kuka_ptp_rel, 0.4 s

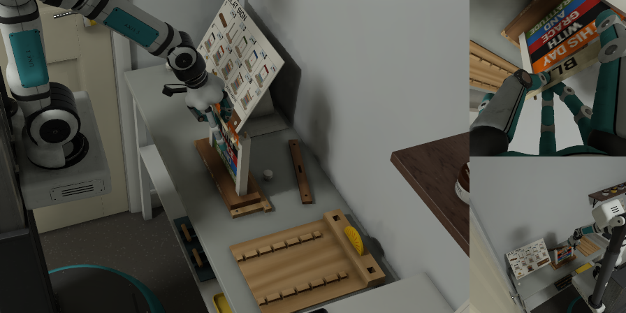R joints -1 -10 142 3 24 -4, 469 10 273, 42 2 -91, 91 5 42, 4, tips 0 -9 146, 89 -29 145, 6 9 146, -6 9 147, -90 -29 145. Torso joints 667. Base. Camera 55 -1212 1360, 26 68 -69, 95 -32 4

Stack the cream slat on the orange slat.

PTP_REL {A1 -7.76, A2 1.26, A3 -3.79, A4 -5.18, A5 2.20, A6 12.32}
GRIP(0.0)
